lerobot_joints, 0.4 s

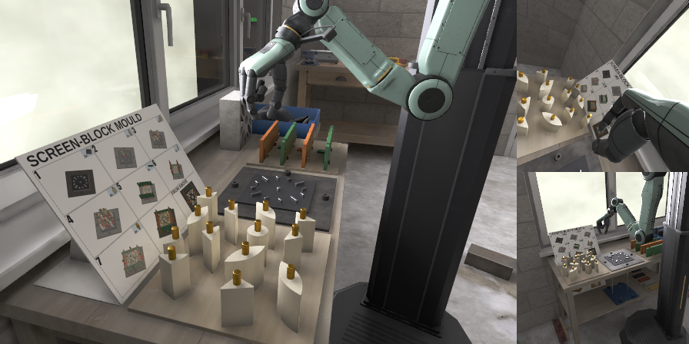R joints 66 2 128 20 -98 -26, 332 -359 275, 0 0 -100, 85 -52 0, 10, tips 19 35 149, 21 76 150, 8 52 90, -13 48 80. Torso joints 765. Base. Camera 1012 54 466, -78 -48 -40, -53 84 2
{"j1.pos": 66.2, "j2.pos": 2.3, "j3.pos": 127.8, "j4.pos": 20.1, "j5.pos": -97.8, "j6.pos": -26.0, "grip.pos": 8, "thumb_x.pos": 19.4, "thumb_y.pos": 35.4, "thumb_z.pos": 148.8, "index_x.pos": 20.7, "index_y.pos": 76.0, "index_z.pos": 150.3, "middle_x.pos": 8.0, "middle_y.pos": 52.5, "middle_z.pos": 89.9, "ring_x.pos": -13.5, "ring_y.pos": 48.4, "ring_z.pos": 79.7, "t1.pos": 764.8, "forward.pos": 0.0, "left.pos": 0.0, "turn_left.pos": 0.0}

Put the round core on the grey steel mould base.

{"j1.pos": 55.0, "j2.pos": 1.7, "j3.pos": 117.5, "j4.pos": 24.3, "j5.pos": -89.3, "j6.pos": -35.5, "grip.pos": 8, "thumb_x.pos": 19.4, "thumb_y.pos": 35.4, "thumb_z.pos": 148.7, "index_x.pos": 20.6, "index_y.pos": 76.4, "index_z.pos": 150.4, "middle_x.pos": 7.9, "middle_y.pos": 51.7, "middle_z.pos": 89.2, "ring_x.pos": -13.5, "ring_y.pos": 48.2, "ring_z.pos": 79.5, "t1.pos": 764.8, "forward.pos": 0.1, "left.pos": 0.0, "turn_left.pos": 0.0}
